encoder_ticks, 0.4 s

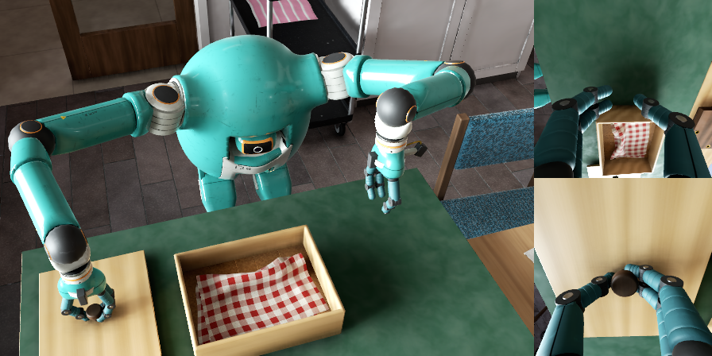R joints 110 98 -80 89 103 -86 -73, 518 -468 33, 1 0 -100, 0 100 0, 10, tips 0 -17 144, 12 10 145, -12 11 145. L joints 135 67 -71 94 -72 105 60, 523 167 202, 7 0 -100, 100 -1 7, 30, tips 0 24 146, 12 -23 147, -12 -23 147. Torso joints 335. Base. Camera 1227 -292 1072, -68 20 -71, 28 96 0
3302,3164,1133,3066,3215,1072,1215,10,0,-17,144,12,10,145,-12,11,145,3584,2813,1242,3121,1231,3239,2731,30,0,24,146,12,-23,147,-12,-23,147,335,0,0,2048

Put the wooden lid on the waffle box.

3349,3165,1175,3041,3221,981,1211,0,0,1,135,12,-6,139,-12,-6,138,3583,2815,1242,3122,1232,3238,2731,30,0,24,146,12,-23,147,-12,-23,147,335,0,0,2048
